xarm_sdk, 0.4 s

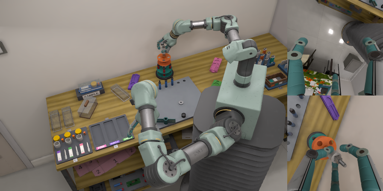R 563 -511 231, 52 -1 -85, 51 -80 32, 28, tips 0 -13 147, 19 11 146, -27 15 146. L 338 301 464, 0 0 -100, 0 -100 0, 142, tips 0 82 147, 71 -41 147, -71 -41 147. Base. Camera 30 933 1429, 30 -61 -73, -93 -36 -8
right.set_servo_cartesian([562.9, -511.1, 231.3, 159.3, -24.2, 41.0])
right.set_gripper_position(170)
right.move_thumb(0.0, -13.0, 147.1)
right.move_index(19.2, 11.2, 146.1)
right.move_middle(-27.3, 15.4, 146.0)
left.set_servo_cartesian([337.6, 301.3, 463.7, 179.9, 0.1, 0.0])
left.set_gripper_position(850)
left.move_thumb(0.0, 82.0, 146.6)
left.move_index(71.1, -41.1, 146.5)
left.move_middle(-71.1, -41.0, 146.5)
base.move(0.0, 0.0, 0.0)

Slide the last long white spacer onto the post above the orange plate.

right.set_servo_cartesian([562.6, -511.4, 206.4, 159.2, -24.3, 41.1])
right.set_gripper_position(82)
right.move_thumb(0.0, -10.6, 146.6)
right.move_index(19.2, 11.3, 146.1)
right.move_middle(-22.3, 10.8, 144.1)
left.set_servo_cartesian([337.5, 301.3, 463.7, 180.0, 0.1, 0.0])
base.move(-0.1, -0.2, 0.0)
